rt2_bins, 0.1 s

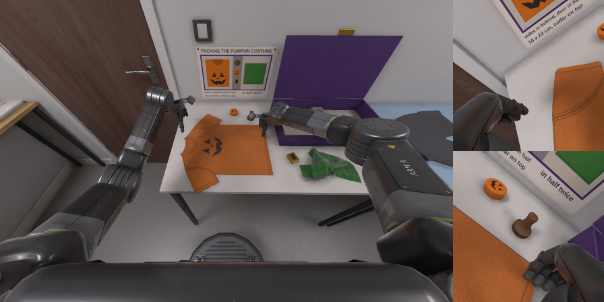R 658 -194 838, 0 0 -100, 100 0 0, 50, tips 15 14 124, 21 79 125, 4 79 125, -12 80 122, -27 82 109. L 643 209 910, -3 -6 -100, -100 -4 3, 96, tips 15 12 123, 21 -106 124, 4 -106 125, -13 -107 122, -28 -104 102. Base. Head 0 52. Camera 76 -1 1420, 60 0 -80, 0 -100 0

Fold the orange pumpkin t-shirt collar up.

0 128 128 128 128 128 128 122 128 128 128 128 128 128 128 128 128 128 128 128 128 128 128 130 122 129 131 127 126 0 128 128 128 128 128 128 128 128 128 128 128 128 128 128 128 128 128 128 128 128
